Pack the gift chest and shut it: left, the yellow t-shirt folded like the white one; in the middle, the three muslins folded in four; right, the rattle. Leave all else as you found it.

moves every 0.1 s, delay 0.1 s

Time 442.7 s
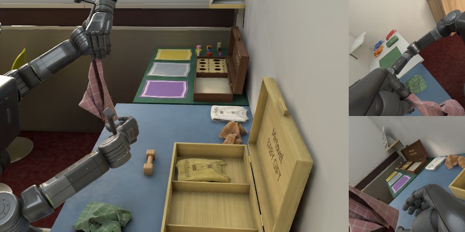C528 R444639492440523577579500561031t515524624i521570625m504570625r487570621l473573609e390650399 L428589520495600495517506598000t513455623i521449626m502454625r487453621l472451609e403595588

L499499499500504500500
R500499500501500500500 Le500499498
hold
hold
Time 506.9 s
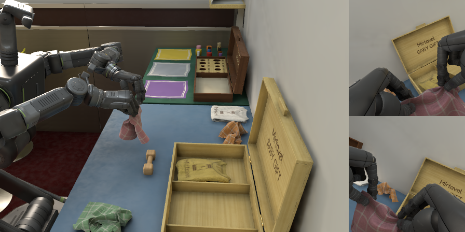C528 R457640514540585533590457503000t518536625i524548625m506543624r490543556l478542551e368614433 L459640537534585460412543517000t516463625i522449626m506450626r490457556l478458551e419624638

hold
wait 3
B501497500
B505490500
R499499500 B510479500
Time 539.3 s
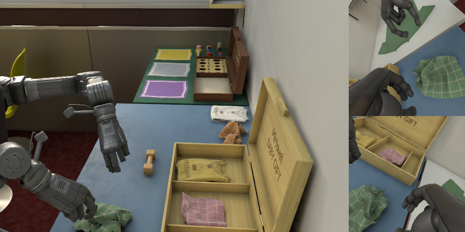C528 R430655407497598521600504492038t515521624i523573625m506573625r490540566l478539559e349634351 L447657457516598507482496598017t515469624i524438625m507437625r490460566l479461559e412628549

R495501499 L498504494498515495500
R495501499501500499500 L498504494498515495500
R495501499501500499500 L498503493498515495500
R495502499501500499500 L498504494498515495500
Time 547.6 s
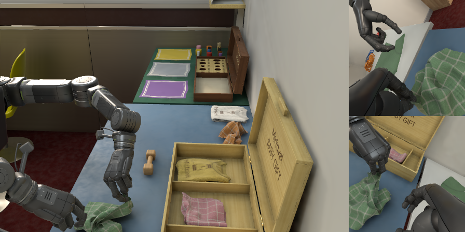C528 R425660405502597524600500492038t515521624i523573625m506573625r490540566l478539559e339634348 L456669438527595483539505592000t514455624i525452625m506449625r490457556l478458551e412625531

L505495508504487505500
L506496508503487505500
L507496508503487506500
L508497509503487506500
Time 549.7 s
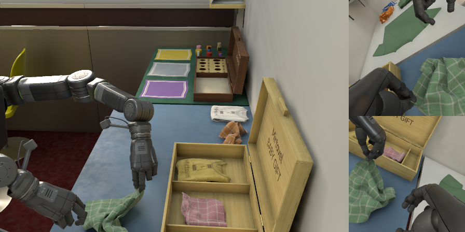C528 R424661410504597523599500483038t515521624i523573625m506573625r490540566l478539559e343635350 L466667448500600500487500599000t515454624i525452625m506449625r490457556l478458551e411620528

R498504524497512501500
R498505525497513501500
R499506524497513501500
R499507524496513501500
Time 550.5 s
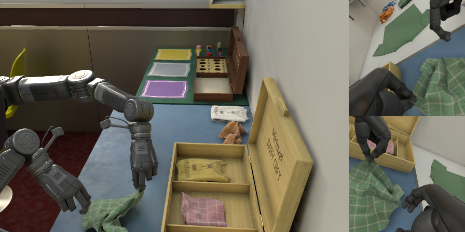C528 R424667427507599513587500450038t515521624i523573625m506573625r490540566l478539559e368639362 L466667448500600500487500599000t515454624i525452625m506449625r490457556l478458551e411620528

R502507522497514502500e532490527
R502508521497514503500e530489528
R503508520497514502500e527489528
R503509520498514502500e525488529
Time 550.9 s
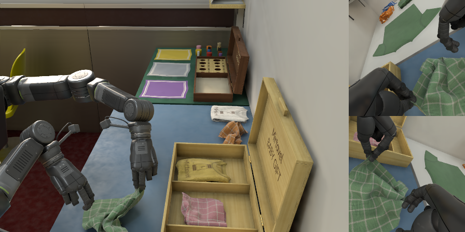C528 R425670435506600507575500434038t515521624i523573625m506573625r490540566l478539559e381635373 L466667449500600500487500599000t515454624i525452625m506449625r490457556l478458551e411620528

R503509520498514503500e523485529
R503510519498513503500e520484529 L499498501
R503511518498512502500e517486528
R501513517498511502500e515489527
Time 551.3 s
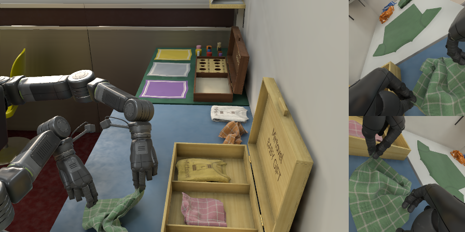C528 R427676444504600502559500419038t515521624i523573625m506573625r490540566l478539559e392628388 L466667449500600500487500599000t515454624i525452625m506449625r490457556l478458551e411620528

R501514517498510502500e513492525
R501513514499508502500e510493521
R500512511500505502500e507493517
R500510508500504501500e505494512
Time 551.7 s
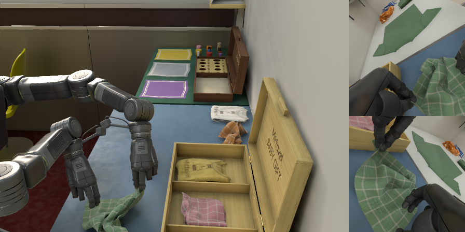C528 R427682450501600500548500412038t515521624i523573625m506573625r490540566l478539559e397624397 L466667449500600500487500599000t515454624i525452625m506449625r490457556l478458551e411620528

R500506505e503495509
R499503503500501500500e501497504
hold
hold
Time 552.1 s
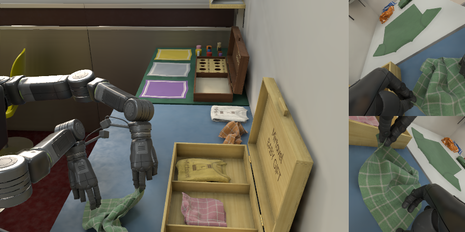C528 R428684451500600500546500411038t515521624i523573625m506573625r490540566l478539559e397623399 L466667449500600500487500599000t515454624i525452625m506449625r490457556l478458551e411620528

hold
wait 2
R499503501
R500507501e501498503
R500509500e501496504
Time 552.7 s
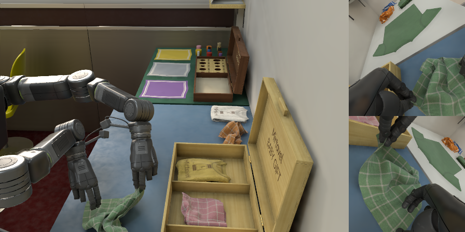C528 R428684451500600500546500411038t515521624i523573625m506573625r490540566l478539559e398623399 L466667449500600500487500599000t515454624i525452625m506449625r490457556l478458551e411620528

R500508500500500501500e501496503
Re501499503
R499501500
R499499500
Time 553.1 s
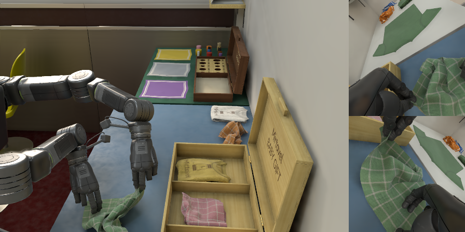C528 R428688451499600500546500411038t515521624i523573625m506573625r490540566l478539559e398622400 L466667449500600500487500599000t515454624i525452625m506449625r490457556l478458551e411620528

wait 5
R499499500
hold
hold
hold
R499500501
R500502501
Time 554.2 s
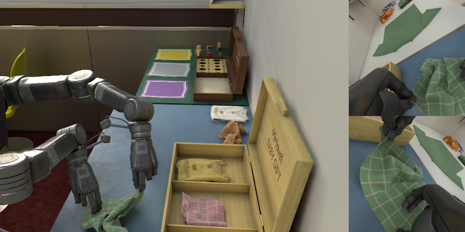C528 R428688451499600500546500411038t515521624i523573625m506573625r490540566l478539559e398622400 L466667449500600500487500599000t515454624i525452625m506449625r490457556l478458551e411620528

R500503500
R499502500
R499503500
hold
hold
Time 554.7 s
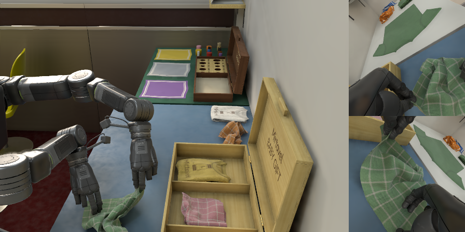C528 R428689451500600500546500411038t515520624i523573625m506573625r490540566l478539559e398622400 L466667449500600500487500599000t515454624i525452625m506449625r490457556l478458551e411620528

Ri501500500
hold
Rt501500500
Rm500501500
Rt501505500i500496500m500496500
hold
R499502500i500496500m500496500
Rt500504500i500496500m500496500
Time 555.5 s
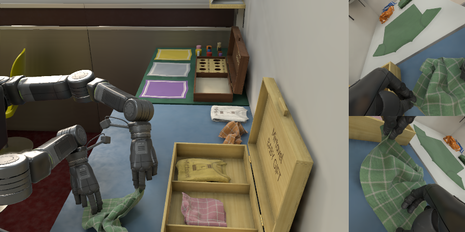C528 R428689451500600500546500411032t515523624i524570625m506570625r490540566l478539559e398622400 L466667449500600500487500599000t515454624i525452625m506449625r490457556l478458551e411620528

Rt500504500i500496500m500496500
Rt500504500i500496500m500496500
Rt500505500i500496500m500496500
Rt500505500i500496500m500496500
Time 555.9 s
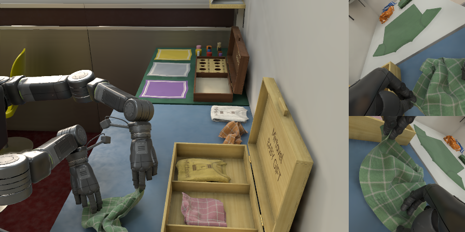C528 R428689451500600500546501411024t515526624i524565625m506565625r490540566l478539559e398622400 L466667449500600500487500599000t515454624i525452625m506449625r490457556l478458551e411620528

Rt500505500i500496500m500495500
R499502500t500505500i500496500m500495500
Rt500505500i500495500m500495500
Rt500505500i500495500m500495500
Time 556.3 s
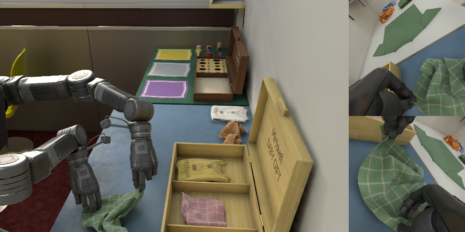C528 R428689451499600500546501411013t514531624i524560625m506559625r490540566l478539559e398622400 L466667449500600500487500599000t515454624i525452625m506449625r490457556l478458551e411620528

Rt501505500i500495500m500495500
Rt501506500i499495500m500495500
Rt501505500i499495500m500495500
R498502500t500506500i500494500m500495500
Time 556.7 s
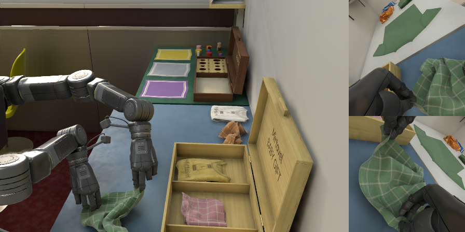C528 R428689451500600500546501411004t515535625i524555626m506554626r490540566l478539559e398622400 L466667449500600500487500599000t515454624i525452625m506449625r490457556l478458551e411620528

Rt500506499i500494499m500495499
Rt500504499i500497499m500498499
Rt501517494i497491497m499492496r500500499l500500499
R499502500t503529488i495486494m498486492r500500497l501500497
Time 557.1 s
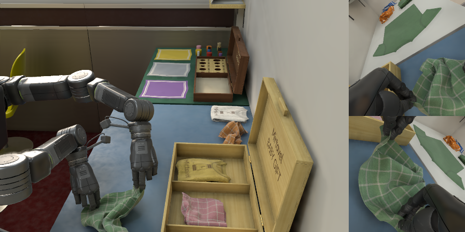C528 R428689451500600500546500411000t515536625i525552626m506551626r490540566l478539559e398622400 L466667449500600500487500599000t515454624i525452625m506449625r490457556l478458551e411620528

Rt504536483i494482492m498482490
R499502500t504536482r500500497l501501497
Rr500500497
Rr500500497l500500498
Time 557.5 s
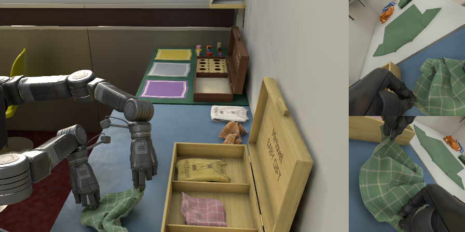C528 R428689451500600500546500411000t515537625i526550626m507551626r490540562l479540556e398622400 L466667449500600500487500599000t515454624i525452625m506449625r490457556l478458551e411620528

Rr500500497l500500498
Rt504536482l500500498
Rr500501497l500501498
Rl500501498
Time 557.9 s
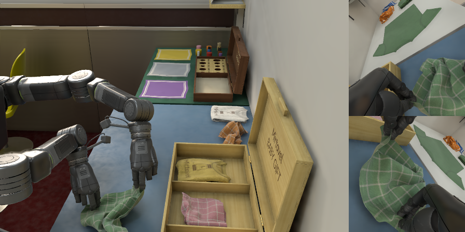C528 R428689451500600500546500411000t515537625i526550626m507551626r490540559l479540553e398622400 L466667449500600500487500599000t515454624i525452625m506449625r490457556l478458551e411620528

hold
R498503500r499501499l500501499
hold
R498502500r500501499
Rr500502499
hold
hold
R499503500
hold
R499502500
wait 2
R498500500 L499498500
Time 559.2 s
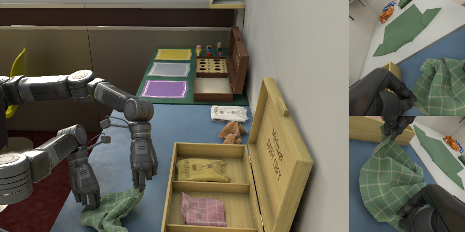C528 R428689451499600500546500411000t515537625i526550626m506551626r490543556l478542551e398622400 L466667449500600500487500599000t515454624i525452625m506449625r490457556l478458551e411620528

R498498500e500493502 L499496500
R499495500e499486502 L499493501
R499491500e499486504 L498490501
R499488501t504537482e498486501 L498488501
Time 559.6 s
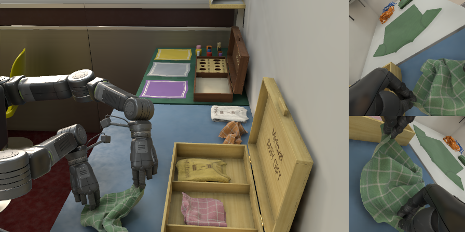C528 R428687451499600500546500411000t515537625i526550626m507551626r490543556l478542551e398618401 L466665449500600500487500599000t515454624i525452625m506449625r490457556l478458551e411619528

R499486501e498485502 L498488501
R499485501m498481489e498485503 L499487501
R499486500e497484502 L499487501
R499487500e497485503 L499488500
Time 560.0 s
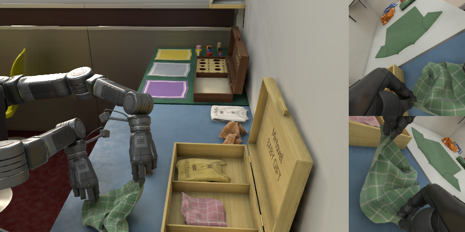C528 R428682451499600500546500411000t515537625i526550626m506551627r490543556l478542551e397613401 L466661449500600500487500599000t515454624i525452625m506449625r490457556l478458551e411617528

R499489501m498481489e497486502 L499490501
R499492501e498490502 L498493501
R500494500i493484492e498491502 L499495501
Rt504538482e499494503
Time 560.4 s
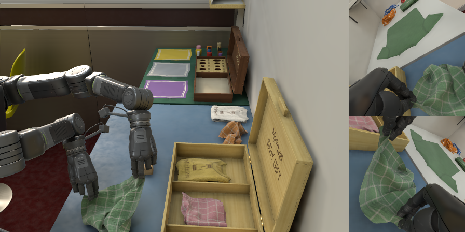C528 R428679451500600500547500411000t515537625i526550626m507551627r490543556l478542551e395607402 L466658449500600500487500599000t515454624i525452625m506449625r490457556l478458551e410615527

Ri493483492
hold
hold
hold
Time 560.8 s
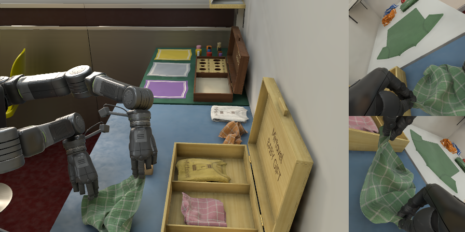C528 R428678451499600500546500411000t515537626i525550626m507551627r490543556l478542551e395605403 L466657449500600500487500599000t515454624i525452625m506449625r490457556l478458551e410615527

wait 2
R498496500 L499497501
R497491499499500499500e497489502 L499495502499499501500
R495486497e493480502 L498492504499499502500
R493481496499500498500e491479498 L498491506499499503500
R493477495499499498500 L498488507498498503500
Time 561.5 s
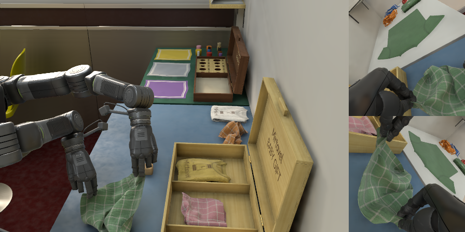C528 R427674450501600499547499412000t515537626i525550626m507551627r490543556l478542551e393599402 L466655449498600499486501599000t515454624i525452625m506449625r490457556l478458551e410614527

R493474494499499498500 L498486508498497504500
R493472493500499498500e486479493 L497485509498496504500
R492472493500499498500e483474495 L496484510498495504500
R492472494499498498500e483476495 L495483511498495504500
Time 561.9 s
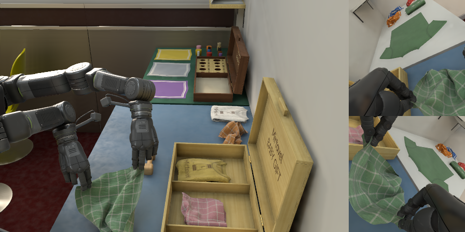C528 R424664447504600499548497412000t515537626i525550626m507551627r490543556l478542551e387590399 L465650452493600496481503598000t515454624i525452625m506449625r490457556l478458551e410612531

R493473495499498498500 L495484511498495504500
R494473494500498499500 L496484512497494504500
R495473494500497499500e483484492 L496483512497494504500
R495473494499496498500e479478494 L494482514497493504500
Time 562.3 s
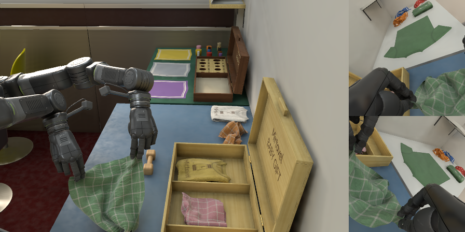C528 R422653444506600498550495414000t515537626i525550626m507551627r490543556l478542551e380583396 L464643457488599491473505596000t515454624i525452625m506449625r490457556l478458551e410609538

R495472494500494498500e479482491 L493480515497492505500
R495471495500491498500 L493478518497490505500
R495472494500489498500 L493479518497488505500
R496472494500487498500 L492478520497487505500
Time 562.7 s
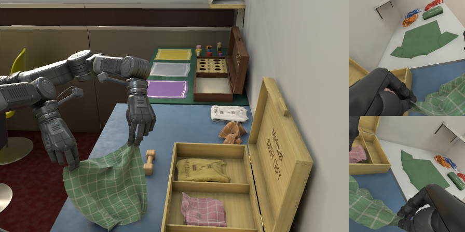C528 R420641442509600499559494420000t515537626i525550626m507551627r490543556l478542551e371577390 L461635463483597485460507592000t515454624i525451625m506449625r490457556l478458551e408605549

R496471495500485498500 L491477520497487505500
R496473495500484498500 L490479520497486505500e488483527
R496475495501484499500 L489480520497485505500
R497478495501484499500 L488481518497486504500
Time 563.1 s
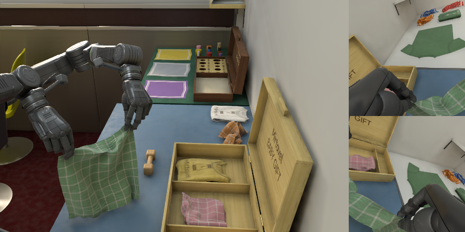C528 R419630439512599502575492434000t515537626i525549625m507551627r490543556l478542551e363578381 L457627471480595477442507581000t515454624i525451625m506449625r490457556l478458551e403599561

R498480495500485499500 L488483516497486503500
R499483496500486499500 L487486514497486502500
R500485496500487499500 L487488513497487501500
R501486497500487499500 L486489512498487501500
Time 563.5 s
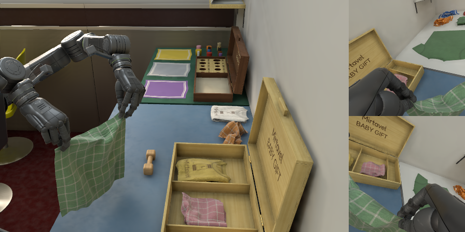C528 R419623437512599504586492450000t515537626i525549625m507551627r490543556l478542551e359580375 L453621476481593470428508569000t515454624i525451625m506449625r490457556l478458551e399595569

R503486497500487499500 L485490512498487501500
R504487497500486499500 L483489511498487501500
R506488496500487499500 L483490511498487501500e479483515
R507489496500487500500 L482491510498487501500
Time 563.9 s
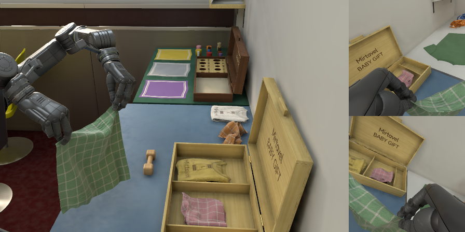C528 R420618436512599507594491468000t515537625i525549625m507551627r490543556l478542551e356584370 L447617481486592464416509554000t515454624i525451625m506450625r490457556l478458551e391589577

R508490497500487500500 L481492510498486501500
R509491497500486499500 L481493509498486501500
R510492497500487499500 L481493508498487500500
R510494497500488499500 L481495506498489500500
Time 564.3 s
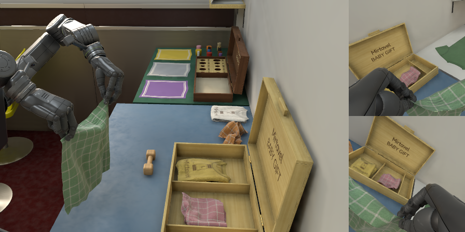C528 R424613434511599509599490489000t514537625i525549625m507551627r490543556l478542551e356589366 L439613485494591458406510534000t516454624i525451625m506450625r490457556l478458551e380581583

R508496498500490499500 L484497505498490501500
R506498499500493500500 L488498504499492501500e494497504
R504498500500495500500 L491498503500495500500e498501503
L495499501500498500500
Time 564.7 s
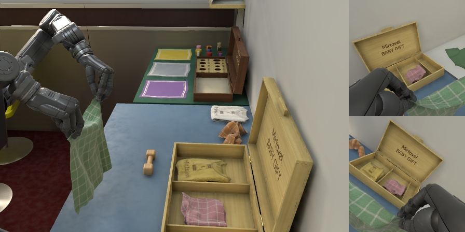C528 R428612433510599510599490501000t514537625i525549625m507551627r490543556l478542551e356591365 L434612487499590456403510522000t516454624i525451625m506450625r490457556l478458551e376579585

hold
hold
hold
L499499501
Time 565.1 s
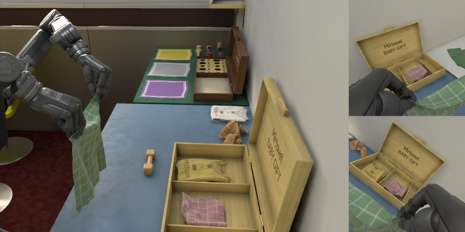C528 R428612434510599510599489503000t514537625i525549625m507551627r490543556l478542551e356591365 L433612487500590456403510520000t516454624i525451625m506450625r490457556l478458551e376579585

hold
hold
hold
hold
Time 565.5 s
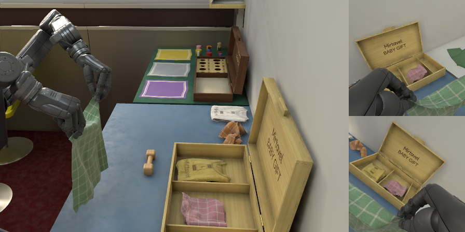C528 R428612434510599510599489503000t514537625i525549625m507551627r490543556l478542551e356591365 L433612487500590456403510520000t516454624i525451625m506450625r490457556l478458551e376579585

hold
L499499500
L499499499500499500500
hold
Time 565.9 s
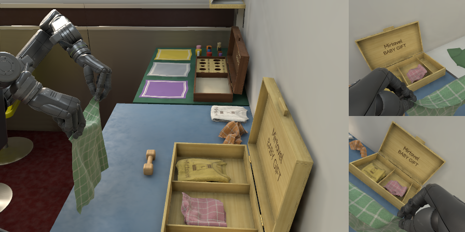C528 R428612434510599510599489503000t514537625i525549625m507551627r490543556l478542551e356591365 L433612487500590456403510520000t516454624i525451625m506450625r490457556l478458551e376579585

hold
hold
L498499501
hold
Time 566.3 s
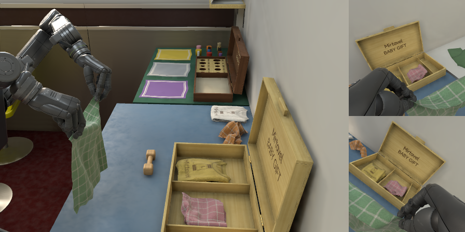C528 R428612434510599510599489503000t514537625i525549625m507551627r490543556l478542551e356591365 L433612487500590456402510520000t516454624i525451625m506450625r490457556l478458551e376579585

hold
hold
hold
hold
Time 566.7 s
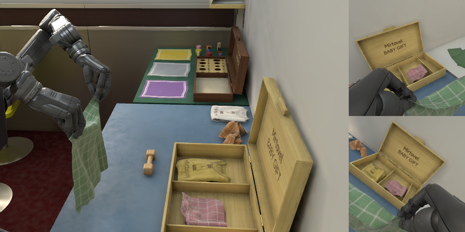C528 R428612434510599510599489503000t514537625i525549625m507551627r490543556l478542551e356591365 L433612487500590456402510520000t516454624i525451625m506450625r490457556l478458551e376579585

hold
R499500500500499500500 L497500500500499500500
R499500499500498500500 L494500499500497500500
R499501498501496500500 L490501497500495500500
R498502496501495500500 L487502496500494500500e499496497
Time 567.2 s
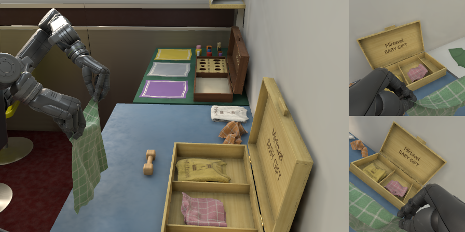C528 R428613433510599511599490506000t514537625i525549625m507551627r490543556l478542551e356592364 L431613486502590456402510516000t516454624i525451625m506450625r490457556l478458551e375578584

R498503495502494500500 L484504496500492500500e501498497
R499504495502493501500 L482504496500490500500e502498496
R500505495502492501500 L481504495500489500500e503497493
R499504495502492500500 L481504495500489500500e505497491
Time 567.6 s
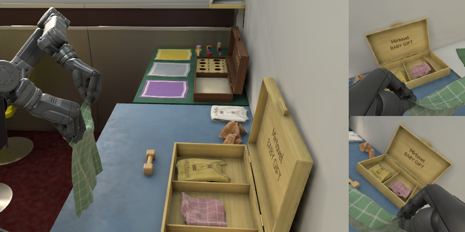C528 R428615431508599514599490514000t514537625i525549625m507551627r490543556l478542551e355595362 L425614484507590456401510505000t516454624i525451625m506450625r490457556l478458551e375577583

R499504495501493500500 L481505495500490500500e506497490
R499504495501493500500 L481504494500490500500e506496488
R499504496502492501500 L481504495500490500500e506495486
R499504495502492501500 L481504495500490500500e503491484
